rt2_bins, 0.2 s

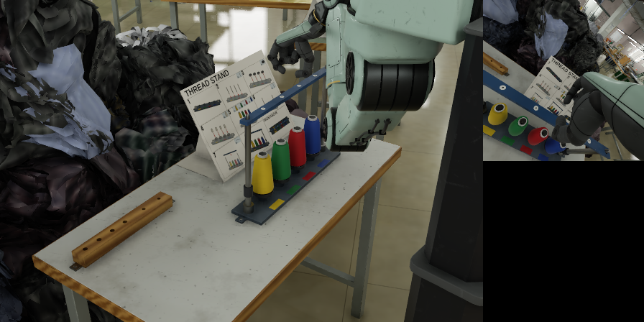R 581 -382 1096, 1 0 -100, 99 12 1, 18, tips 23 30 129, 23 81 131, 8 52 82, -14 51 72. Camera -336 761 1695, 60 -62 -51, -72 -69 -1

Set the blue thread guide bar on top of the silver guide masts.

0 136 122 149 128 128 128 188 127 124 130 127 132 128 128 128 131 128 127 131
